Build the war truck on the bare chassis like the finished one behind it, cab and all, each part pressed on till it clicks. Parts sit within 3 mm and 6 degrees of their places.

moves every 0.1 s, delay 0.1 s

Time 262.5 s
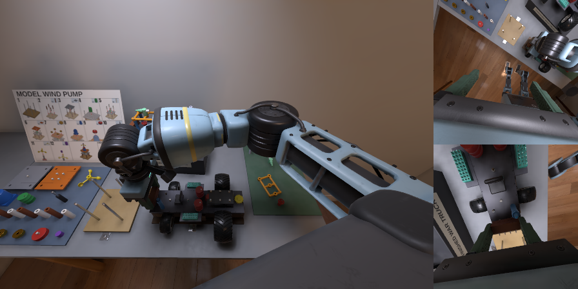C545 R450611303500600499502499400055e527552316 L424520270499600500594501535110e377502221 E480545

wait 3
R500502500
R500505500500500499500
R500507500
R501507500
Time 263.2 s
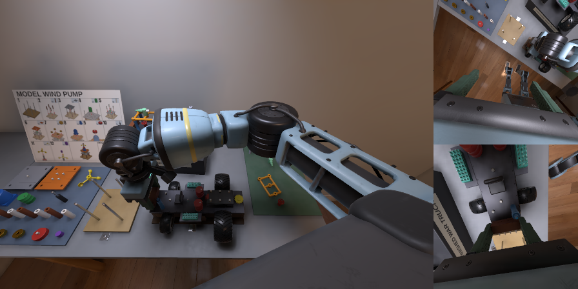C545 R450613303500600499502499400055e527553315 L424520270499600500594501535110e377502221 E480545

R502509500
R502512500
R503517500
R504521501
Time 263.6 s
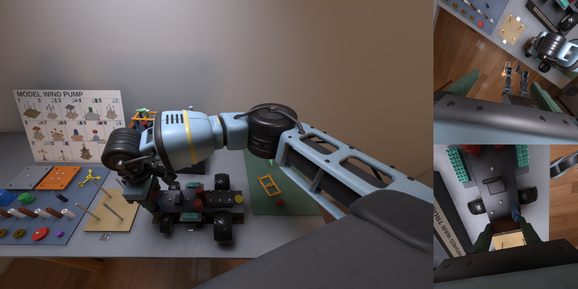C545 R450614303500600500502500400055e527554316 L424520271499600500594501535110e376502222 E480545

R504515501
R504516501
hold
hold
R502508501
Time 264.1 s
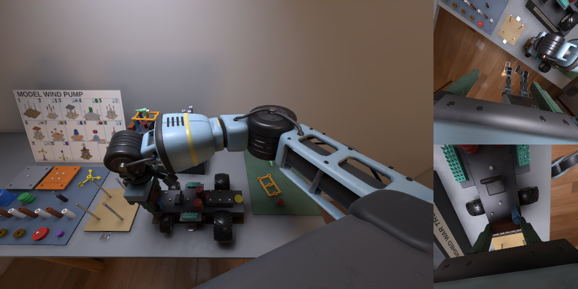C545 R450616303499600499502499400055e527555316 L424520271499600500594501535110e376502222 E480545

R501502500500500498510
R500500500500500499508
hold
hold
